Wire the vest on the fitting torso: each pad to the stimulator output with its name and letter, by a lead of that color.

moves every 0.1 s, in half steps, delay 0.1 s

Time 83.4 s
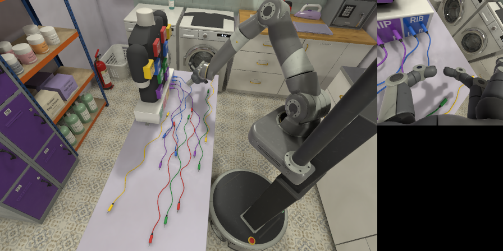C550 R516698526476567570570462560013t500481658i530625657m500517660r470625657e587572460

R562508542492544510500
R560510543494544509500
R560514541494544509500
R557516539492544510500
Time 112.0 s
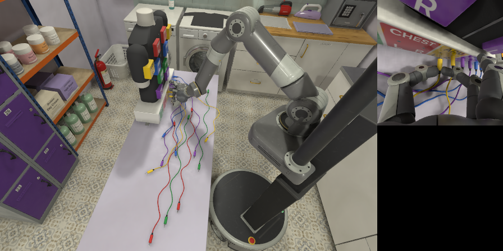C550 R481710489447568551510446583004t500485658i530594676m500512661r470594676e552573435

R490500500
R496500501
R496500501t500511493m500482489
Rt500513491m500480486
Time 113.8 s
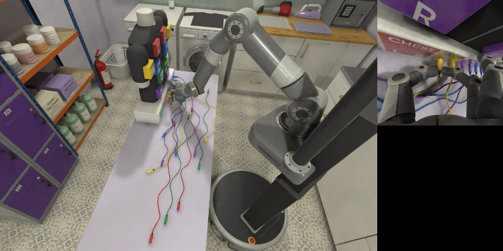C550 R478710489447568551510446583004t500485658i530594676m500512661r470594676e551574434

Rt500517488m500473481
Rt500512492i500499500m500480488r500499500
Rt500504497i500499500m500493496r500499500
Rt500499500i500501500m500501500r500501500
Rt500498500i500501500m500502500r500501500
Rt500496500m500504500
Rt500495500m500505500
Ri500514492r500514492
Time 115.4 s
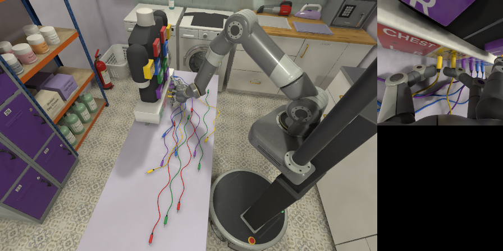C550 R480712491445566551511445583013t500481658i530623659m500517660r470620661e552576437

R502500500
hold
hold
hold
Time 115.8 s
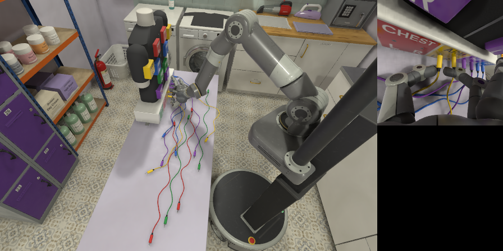C550 R480713491445566551511445583013t500481658i530625656m500517660r470625657e552576438

Rt500505499m500495500
hold
hold
Rt500499500m500495500
Rm500495500
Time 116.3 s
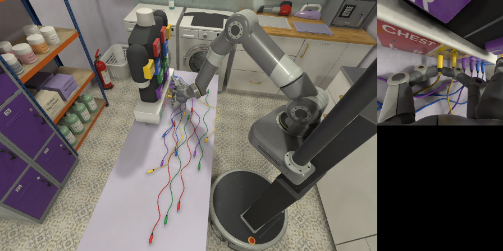C550 R480713491445566551511445583004t500484658i530625656m500512660r470625657e552576438

Rt500499500m500499500
Rt500506496i500496504m500493495r500497502
Rt500510494i500493506m500489492r500493506
R498500500t500510495i500493506m500487492r500493506
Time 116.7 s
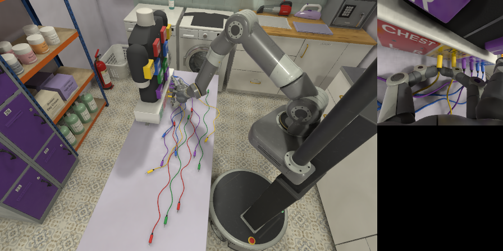C550 R480713491445566551511445583002t500484657i530624658m500509659r470623658e552576438

R498498500i500492506r500492506
R494498501i500492506r500492506
R486498501t500508496i500492506r500492506
R479500498t500510495i500492505m500484491r500492505
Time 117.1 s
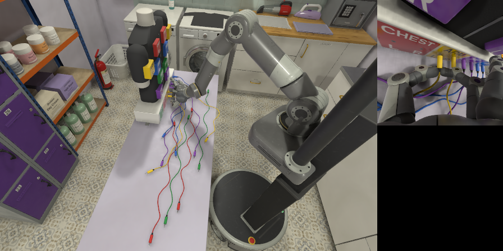C550 R480713491445566551511445583000t500485656i530614665m500509658r470614666e552576438

R475500499t500512494i500492505m500482489r500492505
R471498500t500513493i500492505m500479487r500492505
R469498500t500515492i500492505m500477485r500492505
R473498497t500516491i500492505m500474483r500492504
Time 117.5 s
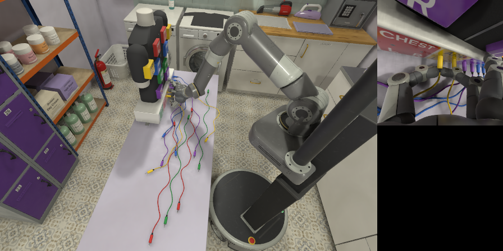C550 R478713491445566551512446583000t500486655i530605671m500509658r470605672e551577437

R474496495i500494503r500495503
R483496495r500497501
R498494498r500497501
R504494499i500498501r500498501
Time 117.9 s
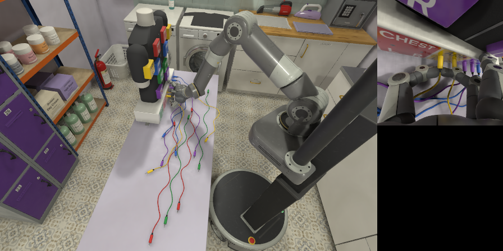C550 R478713491445566551512446583000t500487656i530598675m500509658r470598675e551577437

R504496499t500516490i500498501m500473482r500497501
R502496500
hold
R502496500
Rt500515491i500502499m500476483r500503499
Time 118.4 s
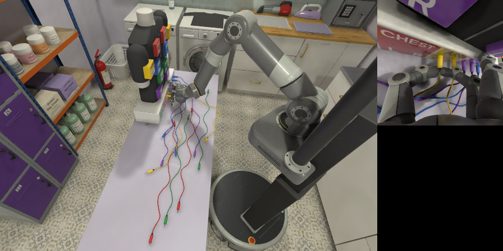C550 R478713491445566551511445583000t500487656i530596676m500509659r470594676e552576438

Rt500507496i500513492m500488492r500514492
Rt500498500i500519489m500503499r500521487
Rt500494501i500525483m500508501r500524484
R502498500t500494501m500509501r500519487
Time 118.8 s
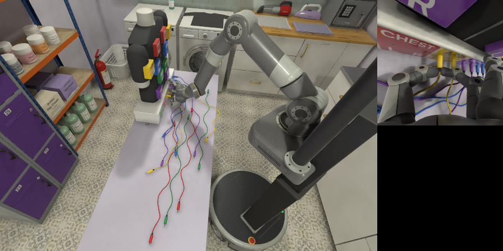C550 R479713491445566551511445583002t500485657i530610668m500511659r470609668e552576438

Rt500495501i500511491r500512491
Rt500498501m500503501
hold
R505496495498504500500m500499500
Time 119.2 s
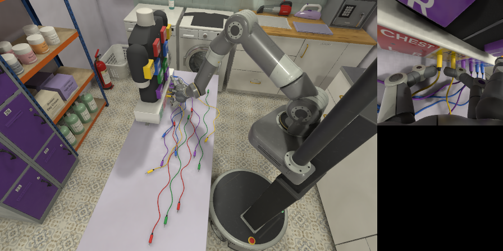C550 R479712491445566551511445583014t500480658i530624658m500518660r470624657e552576438

R518486488498510502500
R528478480497520505500e495474468
R535478472491534508500e488472453
R538482466490542510500
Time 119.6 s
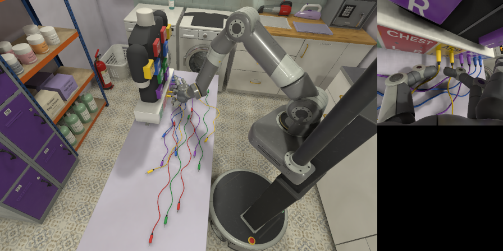C550 R484709488449566555522448582014t500480658i530624657m500517660r470625657e552573434

R538486466490546510500
R538490466490546510500
R537496464490546510500
R535498462490548510500
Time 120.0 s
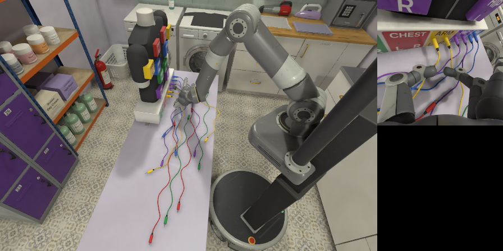C550 R492706481463567565553458574014t500480658i530624657m500517660r470625657e549568424

R535500460490548510500
R533502461490546510500
R533504462490546510500
R532504465490546510500
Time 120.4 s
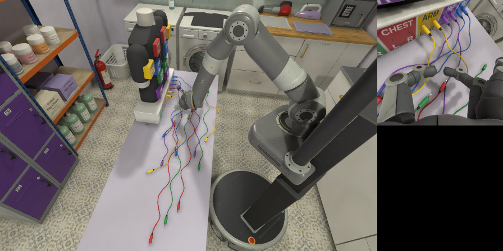C550 R500707472481570569579469553014t500480658i530624657m500517660r470625657e546566415

R532504465490546510500
R530504465490546510500
R530504465490546510500
R528506466489542508500
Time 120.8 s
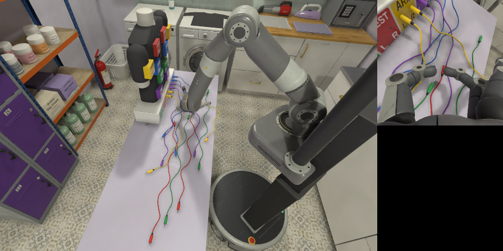C550 R508707465499574567595480525014t500480658i530624657m500517660r470625657e545565410

R529512472491534506500
R523512481495522505500
R512508491
R504502497498502500500
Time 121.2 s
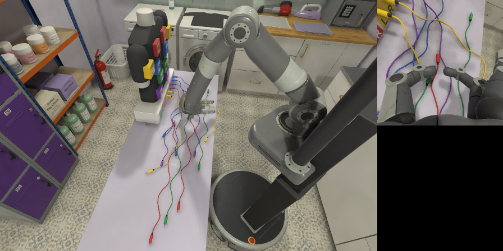C550 R513709460508578563599485505014t500480658i530624657m500517660r470625657e545565409

hold
hold
R499522523
R498542541500498500500e484536530
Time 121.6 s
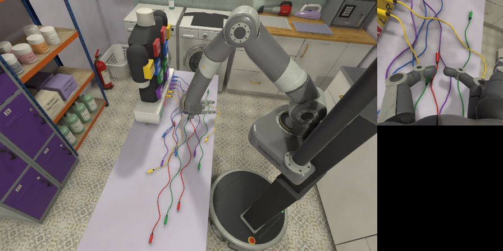C550 R513710460509578562599485505014t500480658i530624657m500517660r470625657e545565409

R500544541500496500500e484536530
R499534527
R500524510500498500500
R500518502
